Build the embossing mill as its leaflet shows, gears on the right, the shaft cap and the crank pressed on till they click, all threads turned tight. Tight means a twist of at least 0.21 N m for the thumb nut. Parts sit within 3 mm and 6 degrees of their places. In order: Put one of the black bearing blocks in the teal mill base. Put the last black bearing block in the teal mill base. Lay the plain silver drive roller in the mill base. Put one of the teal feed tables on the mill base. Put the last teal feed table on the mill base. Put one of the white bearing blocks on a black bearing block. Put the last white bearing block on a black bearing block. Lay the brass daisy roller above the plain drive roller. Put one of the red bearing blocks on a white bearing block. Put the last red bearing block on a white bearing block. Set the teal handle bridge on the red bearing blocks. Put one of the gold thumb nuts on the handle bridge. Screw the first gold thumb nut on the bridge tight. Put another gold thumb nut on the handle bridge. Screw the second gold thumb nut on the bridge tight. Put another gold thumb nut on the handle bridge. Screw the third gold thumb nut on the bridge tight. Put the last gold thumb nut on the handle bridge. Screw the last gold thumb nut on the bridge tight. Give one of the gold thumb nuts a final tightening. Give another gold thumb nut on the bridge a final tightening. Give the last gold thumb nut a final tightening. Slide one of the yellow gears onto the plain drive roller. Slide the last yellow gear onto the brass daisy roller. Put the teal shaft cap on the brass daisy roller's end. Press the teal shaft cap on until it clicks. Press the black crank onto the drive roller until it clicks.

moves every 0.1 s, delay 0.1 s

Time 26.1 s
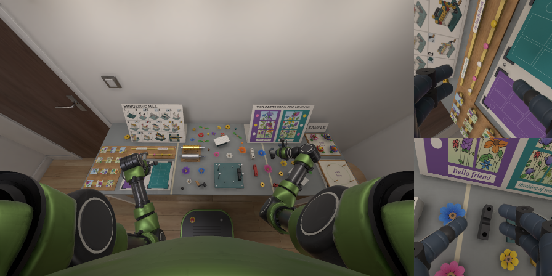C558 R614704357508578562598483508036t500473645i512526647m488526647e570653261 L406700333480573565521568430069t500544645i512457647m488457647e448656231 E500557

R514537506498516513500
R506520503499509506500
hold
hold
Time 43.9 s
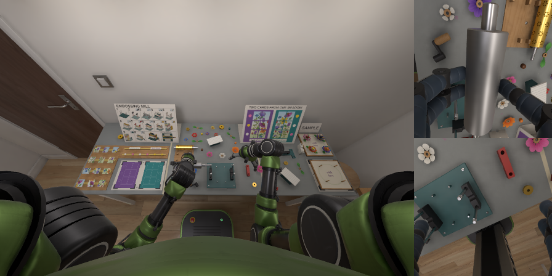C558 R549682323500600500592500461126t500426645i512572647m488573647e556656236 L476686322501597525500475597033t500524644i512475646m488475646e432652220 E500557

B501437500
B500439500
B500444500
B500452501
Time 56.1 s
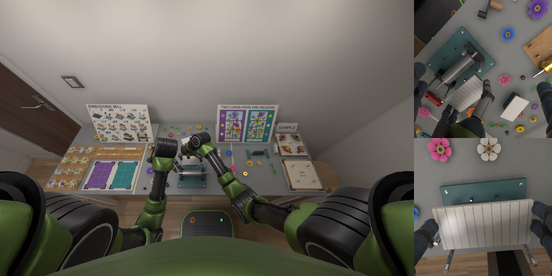C558 R473700336500600499600500499105t500440646i512562647m488562647e539653265 L448669323500600500433500574126t500573646i512428647m488427647e442656237 E500557

R501523497500499500500
R501525498
R501524499
R500517499
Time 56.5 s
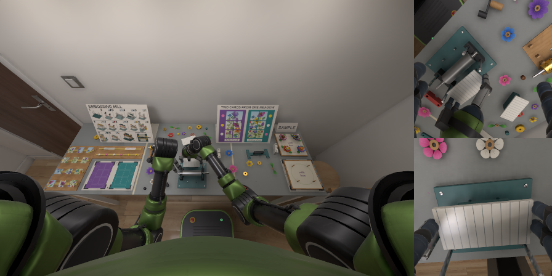C558 R473708336500600499600500500105t500440646i512562647m488562647e539653264 L448669323500600500433500574126t500573646i512428647m488428647e441656238 E500557

hold
R500503499
hold
hold
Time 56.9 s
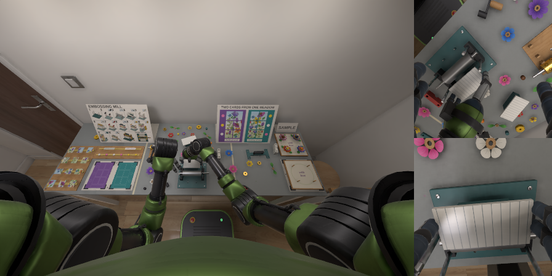C558 R473710336500600499600500500105t500440646i512562647m488562647e539653264 L448669323500600500433500574126t500573646i512428647m488427647e441656238 E500557

hold
R501502499
R501505499501500500500
R501508499
R501509499
R501510499
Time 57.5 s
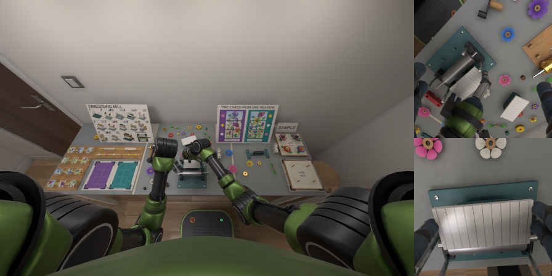C558 R474712336500600500600500500105t500440646i512562647m488562647e539653264 L448669323500600500433500574126t500573646i512428647m488427647e442656238 E500557

R500510499
R500508499
R500506499
hold
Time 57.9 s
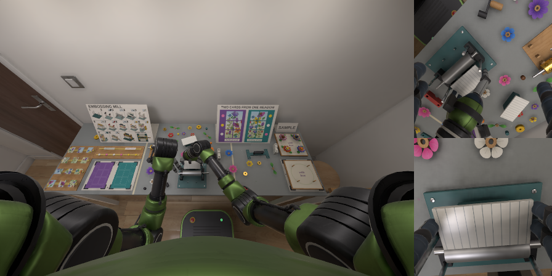C558 R474716336500600500600500500105t500440646i512562647m488562647e539653264 L448669323500600500433500574126t500573646i512428647m488427647e442656238 E500557

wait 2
R501501499t500506501i500494501m500494501
Rt500501500i500500501m500501500
Rt500499500i500502500m500502500
Rt500497500i500503500m500503500
Rt500496500i500503500m500504500
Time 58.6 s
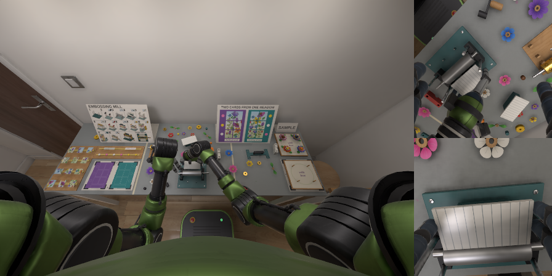C558 R474716336500600500600500500109t500438645i512563647m488564647e539653264 L448669323500600500433500574126t500573646i512428647m488427647e442656238 E500557

Rt500494500i500505500m500504500
Ri500503500m500502500
hold
R500499499
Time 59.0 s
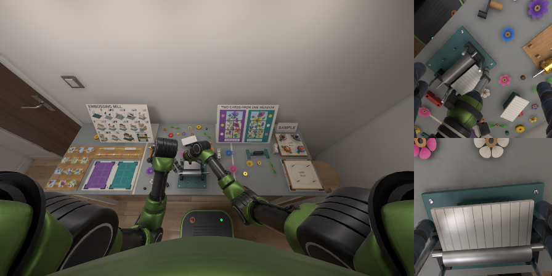C558 R474717336500600500600500500119t500431645i512568647m488567647e539653264 L448669323500600500433500574126t500573646i512428647m488427647e442656238 E500557

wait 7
R501496499
R501489499
R501478499
R500467499500501500500
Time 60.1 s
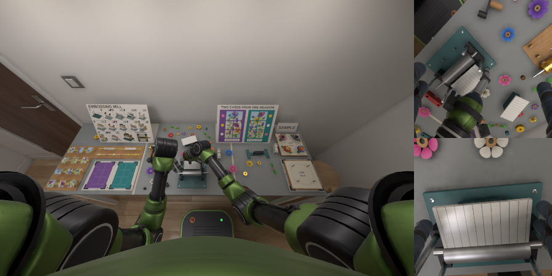C558 R474712336500600500600500500119t500431645i512568647m488567647e539653264 L448669323500600500433500574126t500573646i512428647m488427647e441656238 E500557

R502458500 L501499500501497500500
R505454501500501500500 L502499503503492500500
R516457504500503500500 L503500507508482499500
R532465509500506500500 L505500512513471496500
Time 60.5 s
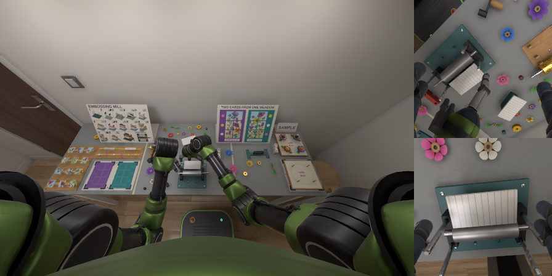C558 R475700337500600500600500498119t500431645i512568647m488567647e540653264 L449669324501600503427498568126t500573646i512428647m488427647e442656238 E500557

R552475514500510500500 L506500516518461493500
R568483519500513500500 L507500519523454488500
R579489522499515500500t500509500i500492500m500491500 L507500521526451484500
R583492525500517500500t500513500i500488500m500488500 L507500521528451480500
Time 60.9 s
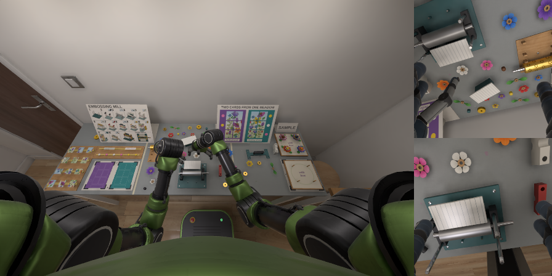C558 R498693343499600500599501483111t500435645i512564647m488563647e545654261 L451669332505595532402499519126t500573646i512428647m488427647e441656238 E500557

R583494524500517499500t500512500i500489500m500488500 L507500521528452475500
R579496523500516499500t500512500i500489500m500488500 L507501522527453471500
R567498519500513499500t500513500i500489500m500488500 L506504522523455468500
R550499515500510499500t500512500i500489500m500488500 L506509523518457466500
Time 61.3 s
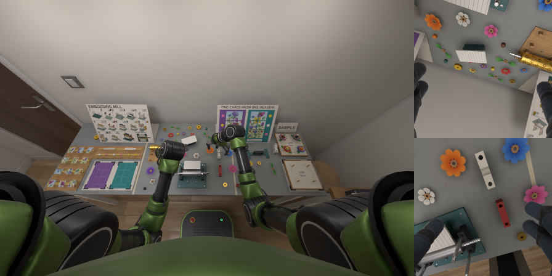C558 R520691350499600500595501468085t500449645i512552647m488550647e550655261 L453669339509581559407527476126t500573646i512428647m488427647e440656236 E500557

R532500509t500512500i500489500m500488500 L506514523512459464500
Rt500512500i500488500m500488500 L506519524506461463500
Rt500512500i500488500m500488500 L506521524501462463500
R501499500t500512500i500488500m500488500 L506522524498462463500
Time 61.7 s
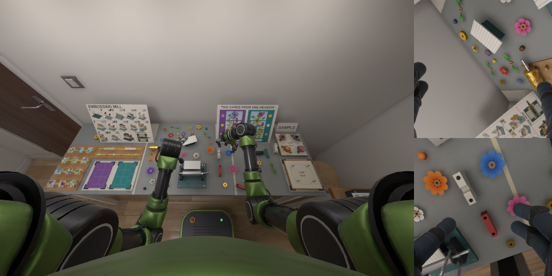C558 R528692353499600500593500463054t500465645i512537647m488535647e551655262 L456676348509570571451565442126t500573646i512428647m488427647e442656239 E500557

Rt500505500i500488500m500489500 L506522524496463462500
Rt500505500i500495500m500495500 L507522524495463462500
Rt500504500i500494500m500496500 L507522525495463462500
Ri500498499 L507522524494463463500
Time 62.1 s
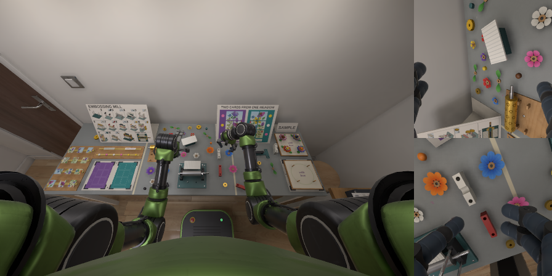C558 R528691353500600500593500463041t500471645i512529647m488528647e552654262 L458682356509570571502571430126t500573646i512428647m488427647e443656246 E500557

Rt500507499i500494499m500495499 L507522524491463464500
Rt500502500i500498500m500498500 L507522525486462465500
Rt500499500m500499500 L507522526481460467500
Rm500501500 L507521527475458470500
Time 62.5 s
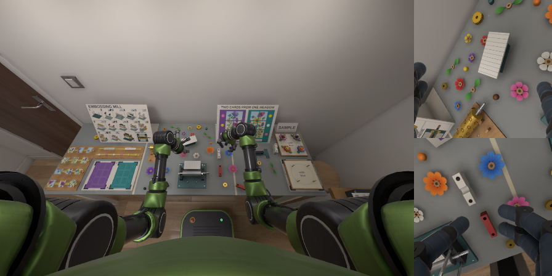C558 R528691353500600500593500463034t500474645i512526647m488525646e552654262 L460691365507578562563545437126t500573646i512428647m488427647e443656255 E500557

Rt500498500m500501500 L507521527471456474500
L507521527468455477500
L507521526467452481500
L508521526468450486500
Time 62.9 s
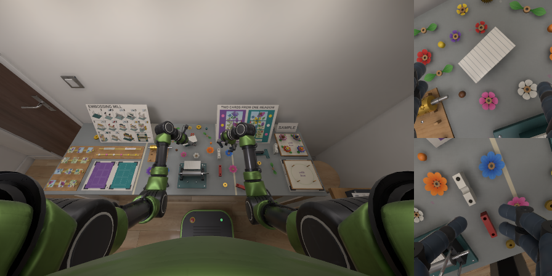C558 R528691352500600500593500463036t500473645i512526647m488526646e552654261 L462699374503594533595507471126t500573646i512428647m488427647e443652272 E500557

L508521525470450490500
L508520524474452493500
L506518520480459496500
L505513515486469499500
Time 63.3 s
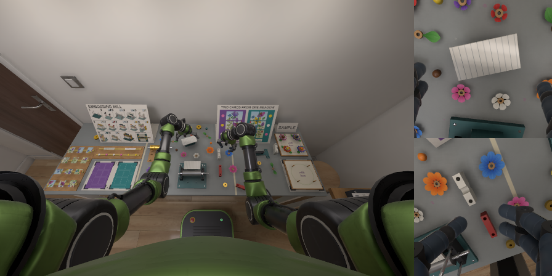C558 R528691352500600500593500463036t500473645i512526647m488526646e551654261 L464705380501600507598498518126t500573646i512428647m488427647e444645287 E500557

L503508508492481500500
hold
hold
L500500499
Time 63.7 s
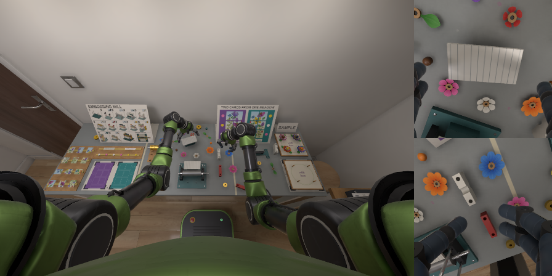C558 R528691352500600500593500463036t500473645i512526647m488526646e551655261 L465708383500600500594500534126t500573646i512428647m488427647e445643290 E500557

hold
hold
L500502500500499500500
L500505500
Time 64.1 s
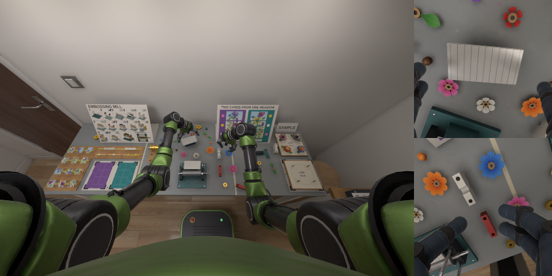C558 R528691352500600500593500463036t500473645i512526647m488526646e552655261 L465708383500600500594500534126t500573646i512428647m488427647e445643290 E500557

L500512500
L500518500
L500523500
L500523499
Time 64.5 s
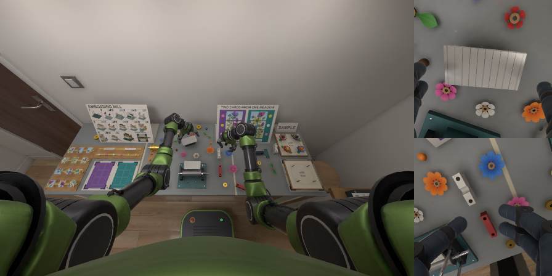C558 R528691352500600500593500463036t500473645i512526647m488526646e551655261 L465713383500600500594500535126t500573646i512428647m488427647e445643292 E500557

L500519499
L500513499
hold
hold
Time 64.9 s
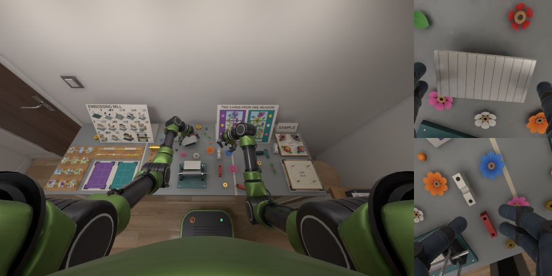C558 R528691352500600500593500463036t500473645i512526647m488526646e552655261 L465719383500600500594500535126t500573646i512428647m488427647e445642293 E500557

L500500499
Lt500496500i500504500m500504500
Lt500488500i500512500m500512500
Li500512500m500512500
Lt500489500i500511500m500511500
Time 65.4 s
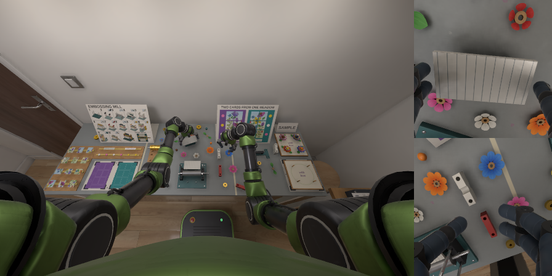C558 R528691352500600500593500463036t500473645i512526647m488526646e552655261 L465719383500600500594500535110t500564646i512438647m488437647e445642293 E500557

Lt500499500i500501500m500501500
Lt500495502i500503501m500503501
Lt500489503i500507502m500507502
Lt500486502i500510502m500510502
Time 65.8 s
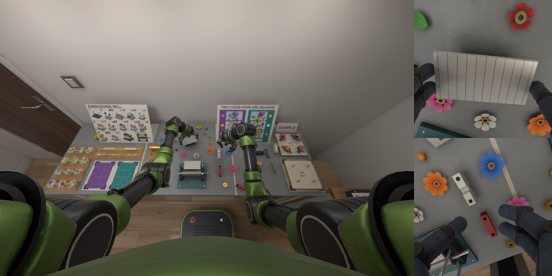C558 R528691352500600500593500463036t500473645i512526647m488526646e551655261 L465719383500600500594500535105t500561646i512439647m488439647e445642293 E500557

Lt500486501i500511501m500511501
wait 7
L500498499
hold
hold
hold
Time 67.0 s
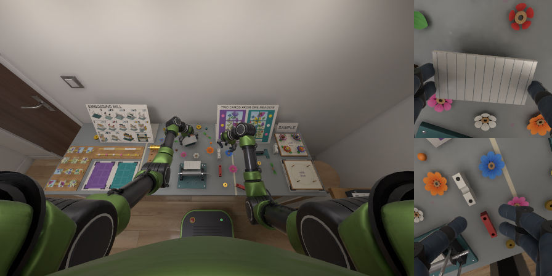C558 R528691352500600500593500463036t500473645i512526647m488526646e552655261 L465719383500600500594500535105t500561646i512439647m488439647e445642293 E500557

R508500500501500500500 L500491498
R519500501502499500500 L501480495
R538500503503498499500 L502458485501502500500
R556499504505497499500 L504439470500504500500
R571501506506496499500 L506426449500507500500
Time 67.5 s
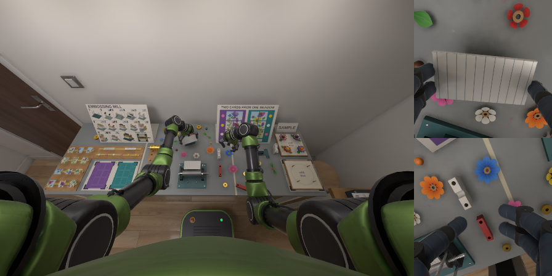C558 R536692353500600502593501464036t500473645i512526647m488526646e554655260 L466711381500600500594500534105t500561646i512439647m488439647e445645286 E500557

R580503507507496498500 L509423431500509501500
R585509508508495498500 L510436419500511501500
R586515508508495497500 L510454413499511501500
R587521508508495497500 L509474411499512500500
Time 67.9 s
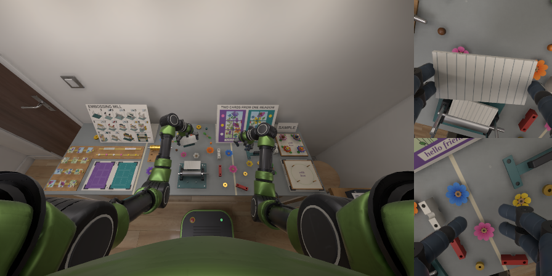C558 R561693356501599511595502469036t500473645i512526647m488526646e559654263 L468688360500600502597500524105t500561646i512439647m488439647e445653268 E500557

R586525508508495497500 L509488411499512500500
R586527508508495497500 L510496411499512500500
R586528508508495497500 L510502413499512500500
R586528508508495496500 L509515420499511500500
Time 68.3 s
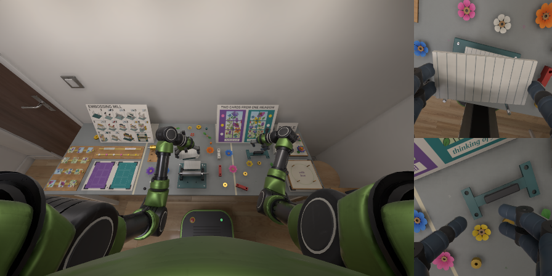C558 R590702360502598520597503475036t500473645i512526647m488526646e567652268 L471683331500600502599500511105t500561646i512439647m488439647e443656244 E500557

R584527508508495496500 L507530431499509500500
R575525507507496496500 L505540450499507500500
R563521506505497497500 L503541468
R544515504504498497500 L501530484
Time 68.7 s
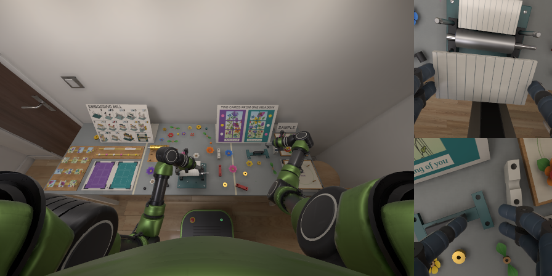C558 R616711363504596528598502480036t500473645i512526647m488526646e580646277 L473693311499600502600501501105t500561646i512439647m488439647e439655226 E500557

R526509503
hold
hold
R500499498500500500500
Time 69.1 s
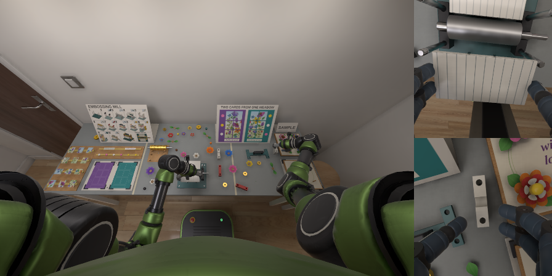C558 R626714364505595531598500482036t500473645i512526647m488526646e585643279 L474699308499600501600501500105t500561646i512439647m488439647e438654223 E500557

hold
hold
hold
hold
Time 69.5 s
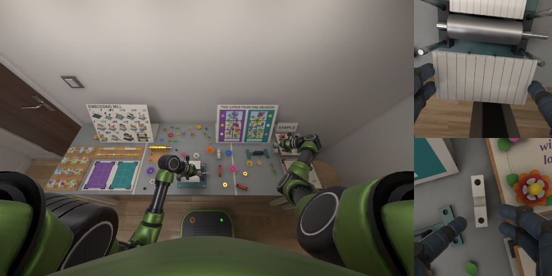C558 R626714364505595531598501482036t500473645i512526647m488526646e585643280 L474699308500600501600500500105t500561646i512439647m488439647e438654223 E500557

L499500499
R498498499 L498500499
hold
R498498499 L498500499
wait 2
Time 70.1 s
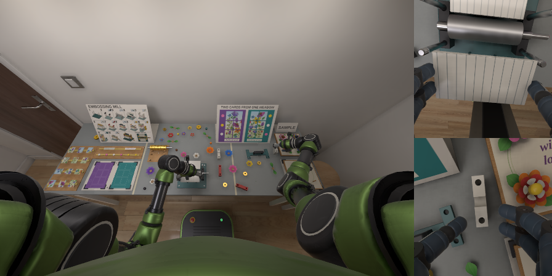C558 R626714364505595531598501482036t500473645i512526647m488526646e585643280 L473699308500600501600500500105t500561646i512439647m488439647e438654223 E500557

L499504499
L498510499
L498518499500501500500
L498523499
L498525499
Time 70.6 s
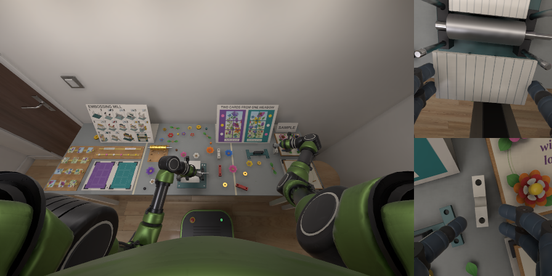C558 R626714364505595531598501482036t500473645i512526647m488526646e585643279 L473704308500600501600501500105t500561646i512439647m488439647e438654223 E500557

L499524499
L499517499
hold
hold
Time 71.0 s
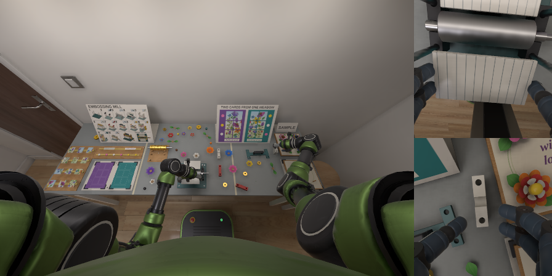C558 R626714364505595531598501482036t500473645i512526647m488526646e585643279 L473710308500600501600501499105t500561646i512439647m488439647e438654222 E500557

hold
L499500499
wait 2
L499503499
L499506499
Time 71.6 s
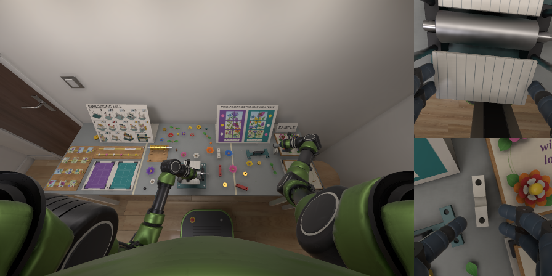C558 R626714364505595531598501482036t500473645i512526647m488526646e585643279 L473711308500600501600501499105t500561646i512439647m488439647e438654222 E500557

L499508499501499499500
L499509500
L499510499
L499510499500500500500
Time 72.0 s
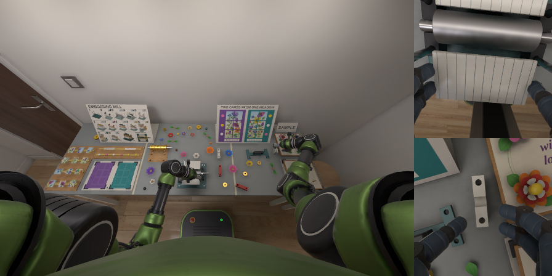C558 R626714364505595531598501482036t500473645i512526647m488526646e585643279 L473713308500600502600500500105t500561646i512439647m488439647e438654222 E500557

L499509499
L500506500
L500504499
hold
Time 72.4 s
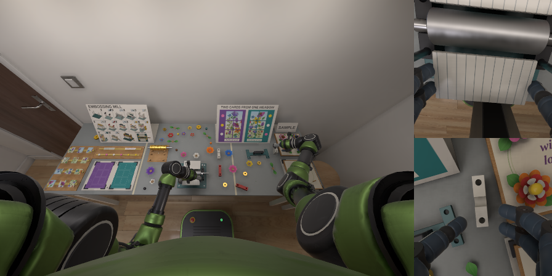C558 R626714364505595531598501482036t500473645i512526647m488526646e585643280 L473716308500600502600500500105t500561646i512439647m488439646e438654223 E500557

hold
R499501500 Lt500491502i500509502m500509502
R498505501500500499500 Lt500497501i500503501m500503501
R497512502 Lt500501500i500499500m500499500
R498518501 Lt500502500i500498500m500498500
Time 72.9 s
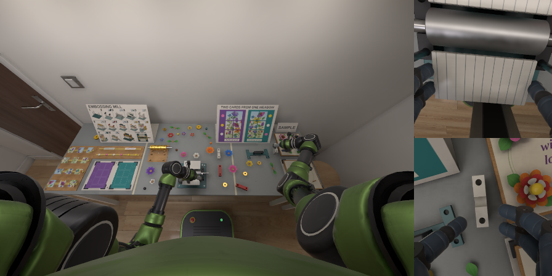C558 R625715364505595531598500482036t500473645i512526647m488526646e585643280 L473716308500600502600500500107t500561646i512438647m488438647e438654223 E500557

R498522500 Lt500503500i500497500m500497500
R499522499 Lt500504500i500496500m500496500
R499517499 Lt500505500
R499512499 L499499499i500498500m500498500
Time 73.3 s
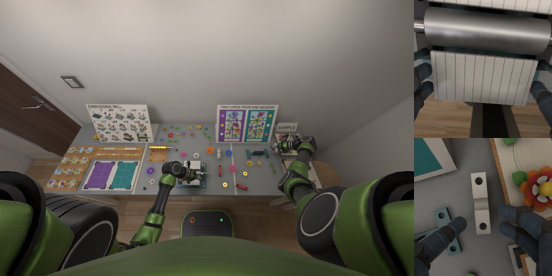C558 R625722364506595530598500482036t500473645i512526647m488526646e586641282 L473717308500600502600500500115t500565646i512434646m488434646e438654222 E500557

L499493499
R499502499 L499486499
L499474499
L499464499
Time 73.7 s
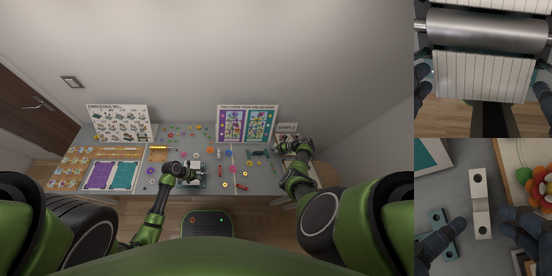C558 R625725365506595531598500482036t500473645i512526647m488526646e587640283 L473714308500600502600500500119t500568646i512433646m488432646e438654222 E500557

L499456499
L499455499
L499463499
L499474499
